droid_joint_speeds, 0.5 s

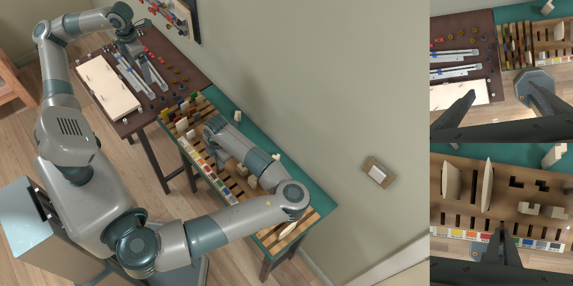R joints 84 21 -90 118 -96 91 -82, 473 -20 56, 0 0 -100, -1 -100 0, 9. L joints 114 75 -86 124 -69 108 -127, 418 413 272, 0 0 -100, 0 -100 0, 128. Torso joints 721. Base. Camera 144 -550 1200, 28 46 -84, 80 -60 -6

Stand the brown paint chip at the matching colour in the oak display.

[-0.04, 0.00, -0.03, -0.01, -0.05, -0.02, 0.00, 1.00, 0.00, 0.00, 0.00, 0.00, 0.00, 0.00, 0.00, 0.00, 0.000, 0.000, 0.000, 0.000]
